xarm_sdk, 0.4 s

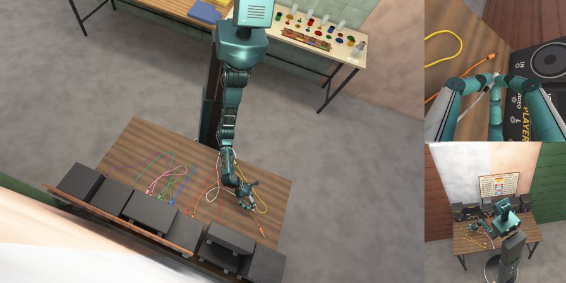R 565 143 119, 70 46 -54, 70 -57 42, 6, tips 0 -13 152, 6 4 149, -11 7 152. Base. Camera 807 -231 1374, -46 12 -88, 6 99 11
arm.set_servo_cartesian([565.4, 142.8, 118.9, 141.9, -46.7, 80.3])
arm.set_gripper_position(34)
arm.move_thumb(0.0, -13.4, 152.2)
arm.move_index(6.4, 3.7, 149.3)
arm.move_middle(-11.3, 6.5, 152.1)
base.move(0.0, 0.0, 0.0)

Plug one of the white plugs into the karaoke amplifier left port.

arm.set_servo_cartesian([614.5, 169.1, 111.9, 141.6, -47.3, 71.8])
arm.set_gripper_position(0)
arm.move_thumb(0.0, -5.1, 148.1)
arm.move_index(2.4, 1.7, 147.3)
arm.move_middle(-2.2, 0.4, 146.1)
